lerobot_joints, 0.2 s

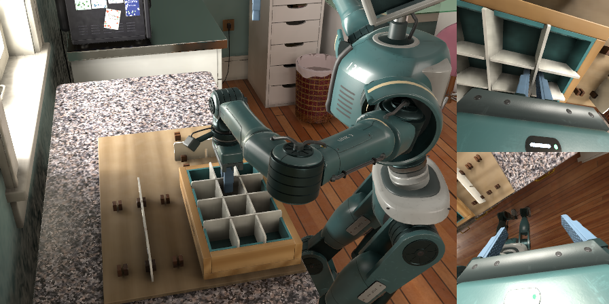R joints 144 55 -106 101 -54 113 -135, 360 -280 325, 0 0 -100, 6 -100 0, 110. L joints 100 52 -99 119 -85 86 -95, 391 196 63, 0 0 -100, 32 -95 0, 14. Torso joints 390. Base. Camera 286 1167 773, 9 -84 -54, -99 -11 0
{"right_j1.pos": 143.8, "right_j2.pos": 55.4, "right_j3.pos": -105.7, "right_j4.pos": 100.9, "right_j5.pos": -54.3, "right_j6.pos": 112.5, "right_j7.pos": -134.8, "right_grip.pos": 100, "left_j1.pos": 100.4, "left_j2.pos": 52.4, "left_j3.pos": -98.9, "left_j4.pos": 119.3, "left_j5.pos": -84.8, "left_j6.pos": 86.3, "left_j7.pos": -95.1, "left_grip.pos": 13, "t1.pos": 390.0, "forward.pos": 0.0, "left.pos": 0.0, "turn_left.pos": 0.0}

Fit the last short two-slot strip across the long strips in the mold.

{"right_j1.pos": 143.9, "right_j2.pos": 55.4, "right_j3.pos": -105.6, "right_j4.pos": 100.8, "right_j5.pos": -54.2, "right_j6.pos": 112.7, "right_j7.pos": -134.8, "right_grip.pos": 100, "left_j1.pos": 103.4, "left_j2.pos": 52.1, "left_j3.pos": -98.9, "left_j4.pos": 118.7, "left_j5.pos": -81.6, "left_j6.pos": 87.6, "left_j7.pos": -95.7, "left_grip.pos": 26, "t1.pos": 389.1, "forward.pos": 0.0, "left.pos": 0.1, "turn_left.pos": 0.0}
